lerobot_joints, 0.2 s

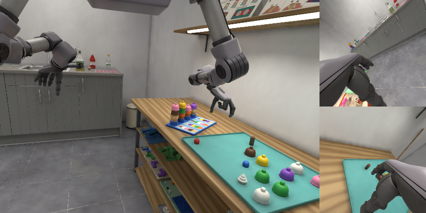R joints -19 26 99 -2 -105 133, 223 -512 931, 0 0 -100, -64 -77 0, 84, tips 14 -3 125, 25 97 126, 5 96 125, -11 40 66, -27 38 59. L joints -30 23 132 157 76 -125, 312 333 1008, 9 21 -97, -76 -61 -20, 96, tips 15 12 123, 26 -105 124, 5 -106 125, -16 -106 122, -40 -102 103. Torso joints 662. Base. Camera -678 14 1211, 94 -20 -27, -19 -98 8
{"right_j1.pos": -18.6, "right_j2.pos": 26.2, "right_j3.pos": 98.9, "right_j4.pos": -1.6, "right_j5.pos": -105.2, "right_j6.pos": 133.0, "right_grip.pos": 88, "right_thumb_x.pos": 14.4, "right_thumb_y.pos": -3.0, "right_thumb_z.pos": 124.6, "right_index_x.pos": 25.0, "right_index_y.pos": 96.5, "right_index_z.pos": 125.7, "right_middle_x.pos": 5.0, "right_middle_y.pos": 96.2, "right_middle_z.pos": 125.1, "right_ring_x.pos": -11.3, "right_ring_y.pos": 40.1, "right_ring_z.pos": 65.7, "right_little_x.pos": -27.1, "right_little_y.pos": 37.8, "right_little_z.pos": 59.3, "left_j1.pos": -29.6, "left_j2.pos": 23.2, "left_j3.pos": 132.4, "left_j4.pos": 157.2, "left_j5.pos": 75.8, "left_j6.pos": -125.3, "left_grip.pos": 100, "left_thumb_x.pos": 15.0, "left_thumb_y.pos": 12.0, "left_thumb_z.pos": 123.1, "left_index_x.pos": 25.9, "left_index_y.pos": -105.4, "left_index_z.pos": 124.4, "left_middle_x.pos": 5.0, "left_middle_y.pos": -106.2, "left_middle_z.pos": 125.3, "left_ring_x.pos": -16.1, "left_ring_y.pos": -106.3, "left_ring_z.pos": 121.7, "left_little_x.pos": -39.7, "left_little_y.pos": -102.0, "left_little_z.pos": 103.2, "t1.pos": 661.9, "forward.pos": 0.0, "left.pos": 0.0, "turn_left.pos": 0.0}

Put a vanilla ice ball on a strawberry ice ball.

{"right_j1.pos": -29.4, "right_j2.pos": 34.0, "right_j3.pos": 101.2, "right_j4.pos": 6.6, "right_j5.pos": -97.9, "right_j6.pos": 139.5, "right_grip.pos": 88, "right_thumb_x.pos": 14.5, "right_thumb_y.pos": -2.3, "right_thumb_z.pos": 124.6, "right_index_x.pos": 25.0, "right_index_y.pos": 95.7, "right_index_z.pos": 125.7, "right_middle_x.pos": 5.0, "right_middle_y.pos": 95.6, "right_middle_z.pos": 125.0, "right_ring_x.pos": -11.4, "right_ring_y.pos": 39.9, "right_ring_z.pos": 65.4, "right_little_x.pos": -27.1, "right_little_y.pos": 37.8, "right_little_z.pos": 59.4, "left_j1.pos": -29.6, "left_j2.pos": 23.0, "left_j3.pos": 132.4, "left_j4.pos": 157.0, "left_j5.pos": 75.8, "left_j6.pos": -125.4, "left_grip.pos": 100, "left_thumb_x.pos": 15.0, "left_thumb_y.pos": 11.9, "left_thumb_z.pos": 123.1, "left_index_x.pos": 25.9, "left_index_y.pos": -105.4, "left_index_z.pos": 124.4, "left_middle_x.pos": 5.0, "left_middle_y.pos": -106.2, "left_middle_z.pos": 125.3, "left_ring_x.pos": -16.1, "left_ring_y.pos": -106.3, "left_ring_z.pos": 121.7, "left_little_x.pos": -39.7, "left_little_y.pos": -102.0, "left_little_z.pos": 103.2, "t1.pos": 661.9, "forward.pos": 0.1, "left.pos": 0.1, "turn_left.pos": 0.0}
